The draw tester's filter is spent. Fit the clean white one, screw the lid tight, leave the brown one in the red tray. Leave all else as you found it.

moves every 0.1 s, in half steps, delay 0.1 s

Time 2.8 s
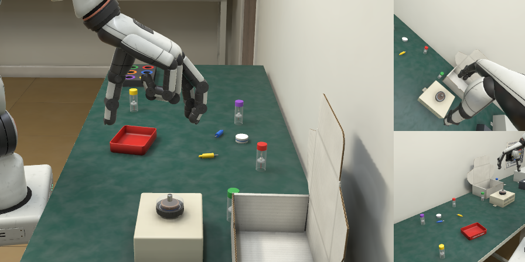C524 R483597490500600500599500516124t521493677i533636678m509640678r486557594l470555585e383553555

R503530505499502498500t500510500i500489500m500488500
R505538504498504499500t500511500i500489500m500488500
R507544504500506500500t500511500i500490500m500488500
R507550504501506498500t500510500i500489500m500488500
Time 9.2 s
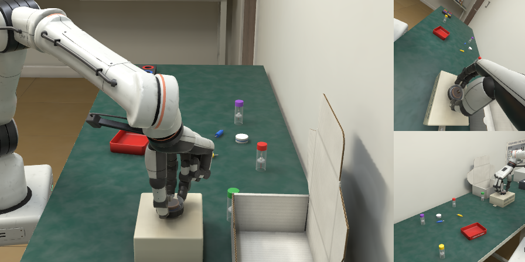C524 R491643493500600500531500595050t522530677i534601678m509601678r486558582l469559574e411566530

Rt500499500i500502500m500502500
R503498503t500495500i500506500m500505500r500500502l501499501
R533500521t499491500i500509500m500509500r500499503l500500503
R560502542t499491500r500501506l501497506
R555504561r500500506l500499505
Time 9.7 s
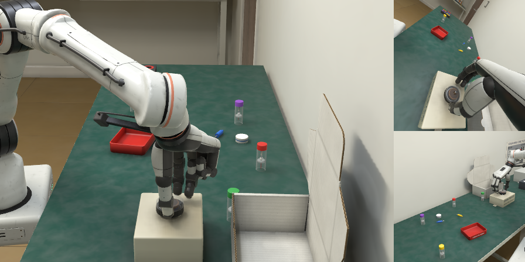C524 R496643496500600500531500595069t522519677i534609678m509609678r486558584l469559576e413567530

R529502570t500504499r500500505
R492498569t503507500l500500502
R457496558t507508500r500500503l501500502
R434496530501502498500t511504501r500500503
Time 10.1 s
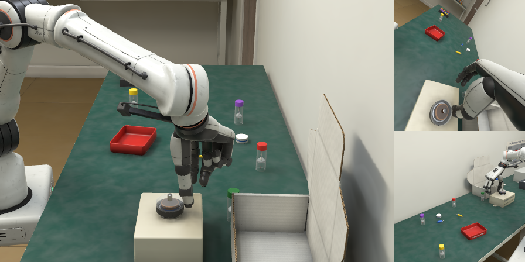C524 R500644509500600500530500596068t512522676i534611678m509611678r486558590l469557581e414565535

R426498494t512498501l501500502
R442500457t507492501r500499502l500499501
R469502436t502490501l500499501
R506502433t497488501l500499501
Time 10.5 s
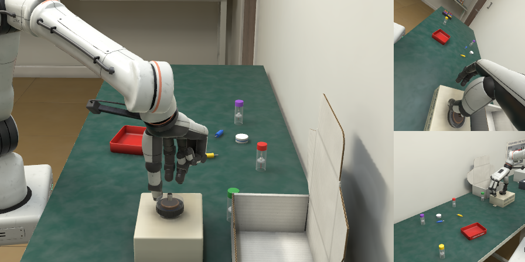C524 R488643506501600500531500595061t530529676i534611678m509611678r486557594l469556583e404560540

R538502445t493490500l501499501
R558502474
R567502508t490502500
R552498541t492506500
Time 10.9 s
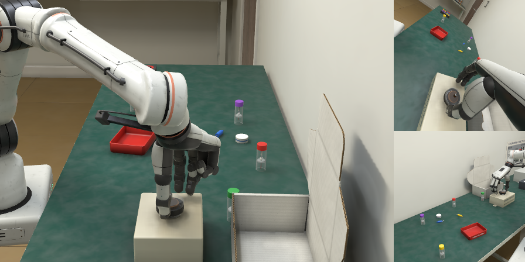C524 R496643497500600501531500595079t525511676i534611678m509611678r486557594l470555584e412566531

R529498563t495510500
R492498569t500511500
R460498557t505510500
R435498528t509506501
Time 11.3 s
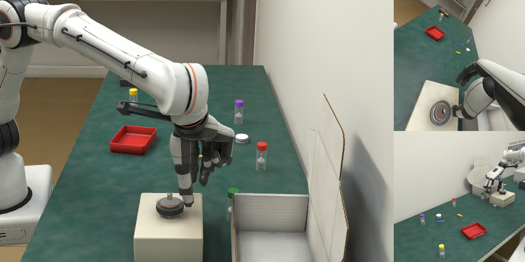C524 R500643509500600500530500595067t512523676i534611678m509611678r486557594l470555584e414565535

R426500494t510500501
R443500460t508493501
R469502436t504488501
R505502430t498486501
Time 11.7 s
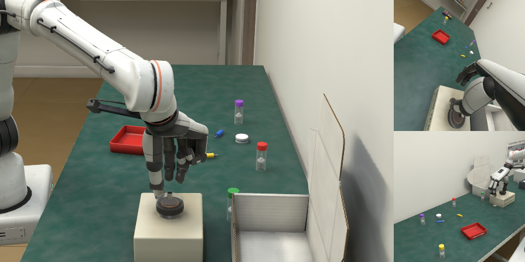C524 R488643507501600500531500595057t529533676i534611678m509611678r486557594l470555584e404560540

R538502443t493486501
R561502473t490492501
R569504508t489500500
R552500541t492505500
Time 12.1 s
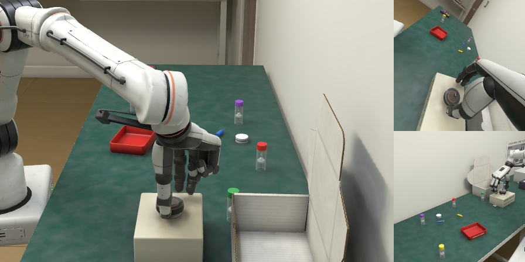C524 R496643497500600501531499595078t524512677i534611678m509611678r486557594l470555584e412566531

R525498562t496508500
R490496568t500509500
R459496559t505509500
R437496527t509506500
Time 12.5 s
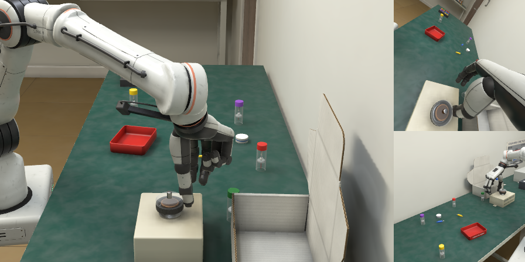C524 R500643509500600500530500595068t511522676i534611678m509611678r486557594l470555584e413565535

R429500493t510499500
R444502458t508493501
R467502436t503488501
R506502433t497487501
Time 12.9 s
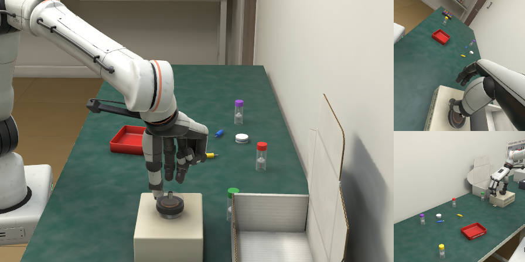C524 R487643507501600500531500595060t529530676i534611678m509611678r486557594l470555584e404560540

R533500441t493490500
R526498456t492497500
R505494470t493502500
R493494483t498504500
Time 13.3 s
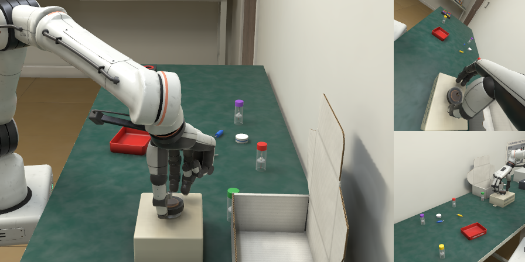C524 R492643495500600501531499595074t522516677i534611678m509611678r486557594l470555584e411565531

R494496492t500505500
hold
hold
hold
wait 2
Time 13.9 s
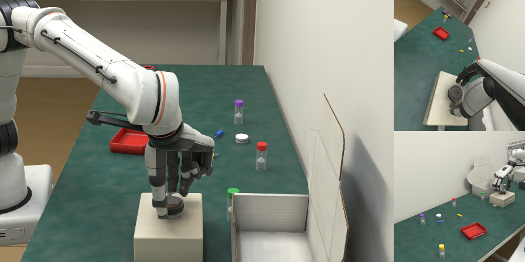C524 R491642493500600500531500595069t521521677i534611678m509611678r486557594l470555584e411566530

R497498503
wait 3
Rt500505500i500495500m500495500
hold
Ri500495500m500495500
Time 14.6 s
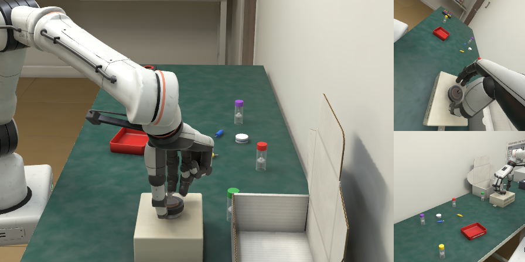C524 R491642493500600500531500595067t521522677i534610678m509610678r486557594l470555584e411566530

Rt500504500i500494500m500495500
Rt500504500i500494500m500495500
Rt500504500i500494500m500495500
Rt500504500i500494500m500495500
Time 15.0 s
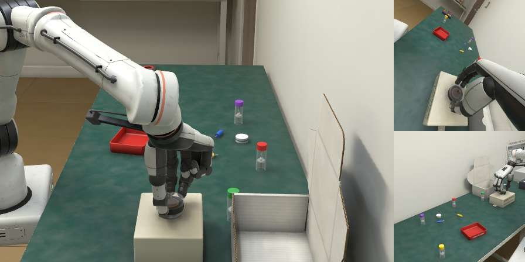C524 R491642493500600500531500595053t521528677i534602678m509603678r486557594l470555584e411566530

Rt500499500i500499500m500495500
Rt500505499i499497499m500499499
Rt501515497i499493498m500495498r500501496l500501497
Rt502524495i499489498m500491497r500500496l501500496
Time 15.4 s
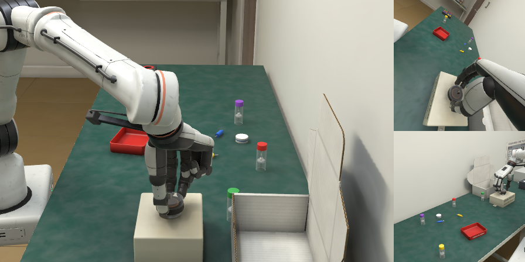C524 R491642493500600500531500595049t521529677i534599678m509600678r486557594l470555584e411566530

Rt502526494i499488497m500489496r500500496l501501496
R498490501i498486497m499488497r500500496l501501496
R498476501r500500496
R506466494t503525495r500501496l500501497
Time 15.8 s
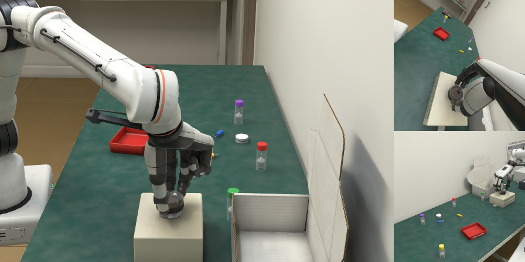C524 R490641493500600500531500595046t520531676i534598678m509599678r486557588l470557579e411566530

R520468477r500501496l500501497
R533480460
R545496443r499501496l500501497
R547512441
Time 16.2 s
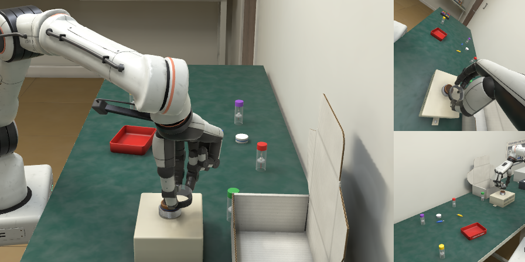C524 R496635487500600500530500595046t521531676i534598678m508599678r486558584l470558575e415570526

R533540462
R513558485r500502498l500501498
R501546498
R498524501
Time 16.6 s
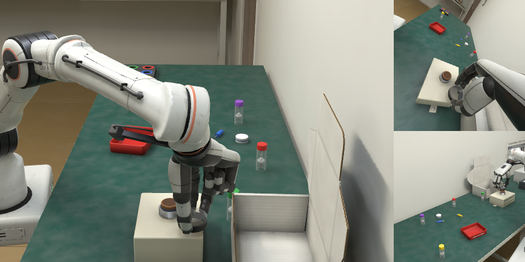C524 R502644479499600501531499595046t521531676i534598678m508599678r486559580l469559572e423580518

R498508501t503525494r499502499
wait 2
R499504502t502518497i499491498m500492498
Rt501505499i500497499m500498499r500499500
Rt500499500i500501500m500501500
R498502501t500499500i500501500m500501500
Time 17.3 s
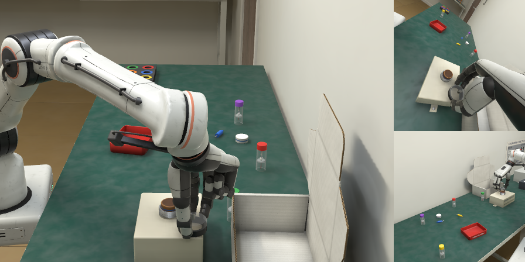C524 R502645479500600500531500595047t521530677i534599678m508599678r485561579l469560572e422579518

Rt500499500i500502500m500502500
R498498499t500498500i500502500m500503500r500501500
R499482502t500497500i500504500m500504500
R497464503
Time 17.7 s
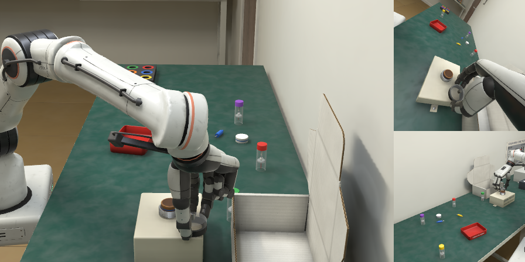C524 R502646479500600500531500595052t521528677i534601678m508602678r486560579l469560572e422580518

R493454510t500499500i500503500r500498503l500499502
R484456518502500501500t501501500r500499505l501497507
R466468542r500496507l501498505
R451486558502500499500r500498508l501498508
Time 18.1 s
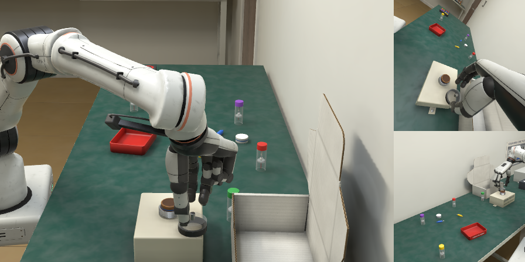C524 R500638481500600501530499595057t521526677i534605678m508605678r486559582l469558575e421577519

R451510556502500499500t500501500r500499507
R464532541504500499500m501500500r500501505l501499506
R480536523r500500503l500500502
R491526508504500501500l501500502
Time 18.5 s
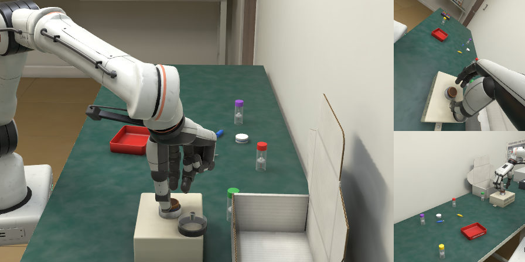C524 R491640492502600502531498595056t521528677i534605678m509605678r486558592l470556583e411567529

R498514501
Rr500500501
hold
hold
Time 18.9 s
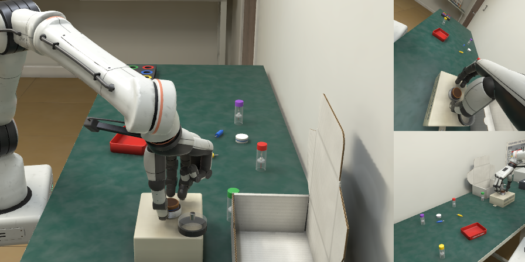C524 R491643493501600504531496595056t521528677i534605678m509605678r486557594l470556585e411567529

hold
Rt500505500i499495500m500495500
hold
Rt500505500i500495500m500495500
Rt500504500i500495500m500495500
Rt500504500i500495500m500495500
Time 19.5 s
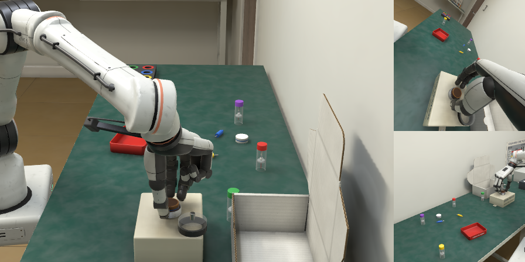C524 R491643493501600504531496595046t521532677i533600678m509600678r486557594l470556585e411567529

Rt500504500i500495500m500495500
Rt500504500i500495500m500495500
Rt500504500i500495500m500495500
Rt500504500i500495500m500495500
